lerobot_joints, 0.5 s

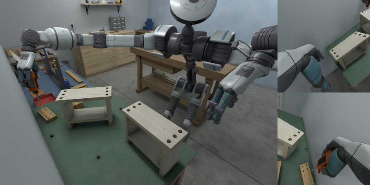R joints 117 59 -75 58 107 -70 -46, 873 -567 261, 6 -1 -100, 75 66 4, 36, tips 11 31 152, 30 85 154, 7 90 154. L joints 126 84 -74 131 86 -75 34, 566 338 334, 0 -1 -100, -97 25 0, 100, tips 21 3 153, 30 -118 155, 6 -118 154. Torso joints 420. Base. Camera 1047 360 646, -65 -54 -53, -64 77 0
{"right_j1.pos": 117.0, "right_j2.pos": 59.0, "right_j3.pos": -75.0, "right_j4.pos": 57.7, "right_j5.pos": 107.3, "right_j6.pos": -70.5, "right_j7.pos": -46.3, "right_grip.pos": 30, "right_thumb_x.pos": 10.8, "right_thumb_y.pos": 31.0, "right_thumb_z.pos": 151.7, "right_index_x.pos": 29.9, "right_index_y.pos": 84.7, "right_index_z.pos": 153.7, "right_middle_x.pos": 7.3, "right_middle_y.pos": 90.4, "right_middle_z.pos": 154.3, "left_j1.pos": 125.5, "left_j2.pos": 84.4, "left_j3.pos": -74.0, "left_j4.pos": 130.7, "left_j5.pos": 85.8, "left_j6.pos": -75.2, "left_j7.pos": 34.0, "left_grip.pos": 84, "left_thumb_x.pos": 21.4, "left_thumb_y.pos": 2.5, "left_thumb_z.pos": 153.0, "left_index_x.pos": 29.6, "left_index_y.pos": -118.2, "left_index_z.pos": 154.7, "left_middle_x.pos": 5.7, "left_middle_y.pos": -118.3, "left_middle_z.pos": 154.3, "t1.pos": 419.6, "forward.pos": 0.0, "left.pos": 0.0, "turn_left.pos": 0.0}

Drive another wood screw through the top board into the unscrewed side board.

{"right_j1.pos": 125.9, "right_j2.pos": 61.6, "right_j3.pos": -76.3, "right_j4.pos": 68.3, "right_j5.pos": 103.5, "right_j6.pos": -75.3, "right_j7.pos": -31.7, "right_grip.pos": 18, "right_thumb_x.pos": 14.2, "right_thumb_y.pos": 52.0, "right_thumb_z.pos": 146.6, "right_index_x.pos": 30.1, "right_index_y.pos": 74.0, "right_index_z.pos": 151.2, "right_middle_x.pos": 7.1, "right_middle_y.pos": 80.7, "right_middle_z.pos": 151.8, "left_j1.pos": 125.6, "left_j2.pos": 84.5, "left_j3.pos": -74.4, "left_j4.pos": 130.8, "left_j5.pos": 85.7, "left_j6.pos": -75.2, "left_j7.pos": 34.0, "left_grip.pos": 84, "left_thumb_x.pos": 21.2, "left_thumb_y.pos": 2.4, "left_thumb_z.pos": 153.1, "left_index_x.pos": 29.6, "left_index_y.pos": -118.1, "left_index_z.pos": 154.7, "left_middle_x.pos": 5.7, "left_middle_y.pos": -118.1, "left_middle_z.pos": 154.3, "t1.pos": 421.5, "forward.pos": 0.1, "left.pos": 0.1, "turn_left.pos": 0.0}
